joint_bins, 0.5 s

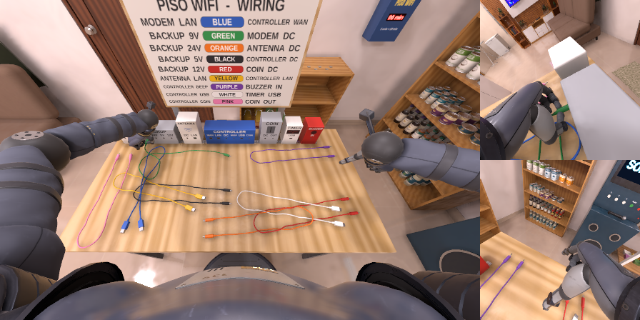R joints 95 78 -113 128 -138 92 -34, 451 -421 163, 34 3 -94, 10 -100 0, 72, tips 15 -12 123, 15 106 124, 6 43 74, -10 40 66, -21 39 60. L joints 77 40 -106 60 -125 76 -50, 638 453 35, 17 1 -99, 6 -100 0, 1, tips 18 -34 106, 19 -56 108, 7 -45 62, -10 -43 56, -22 -42 51. Torso joints 722. Base. Head 0 54. Camera 123 0 624, 58 0 -81, 0 -100 0

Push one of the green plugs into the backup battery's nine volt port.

128 128 128 128 128 128 128 190 128 128 128 128 128 128 128 128 128 128 128 128 128 128 128 127 125 128 123 129 127 126 0 128 126 127 128 129 127 128 128 128 128 128 128 128 128 128 128 128 128 128 128 128
